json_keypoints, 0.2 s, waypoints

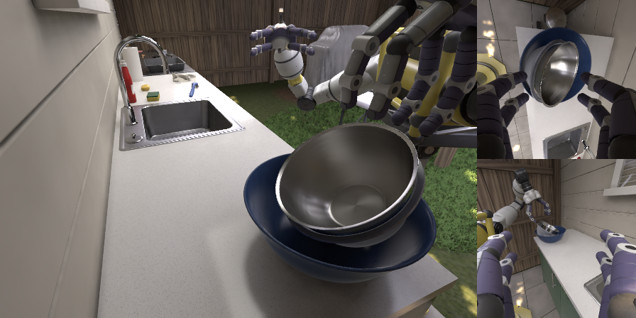R 574 -120 321, -2 100 -7, 100 2 -2, 202, tips 29 -117 235, 29 116 235, -29 116 235, -29 -116 235. L 409 534 281, 31 18 -93, 81 46 36, 124, tips 29 69 235, 29 -81 233, -29 -83 233, -29 68 235. Camera 620 974 427, 11 -86 -51, -99 -12 -1
{"right": {"points": [576.0, -240.1, 329.5, 462.8, -122.5, 323.2, 684.5, -118.4, 319.3], "thumb": [29.5, -116.6, 234.6], "index": [29.5, 116.4, 234.7], "middle": [-29.5, 116.4, 234.7], "ring": [-29.5, -116.4, 234.7]}, "left": {"points": [371.6, 512.3, 392.8, 467.5, 567.0, 306.7, 350.0, 501.1, 254.9], "thumb": [29.1, 68.6, 234.8], "index": [29.5, -81.3, 233.2], "middle": [-29.5, -83.4, 232.9], "ring": [-29.5, 68.0, 234.9]}}

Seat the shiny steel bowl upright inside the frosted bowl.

{"right": {"points": [575.8, -240.2, 329.7, 462.7, -122.5, 323.3, 684.3, -118.5, 319.4]}, "left": {"points": [362.6, 507.1, 397.7, 470.0, 568.4, 318.1, 332.4, 491.4, 254.6], "thumb": [29.1, 88.1, 234.8], "index": [29.5, -88.7, 234.3], "middle": [-29.5, -89.0, 234.2], "ring": [-29.5, 87.4, 235.0]}}
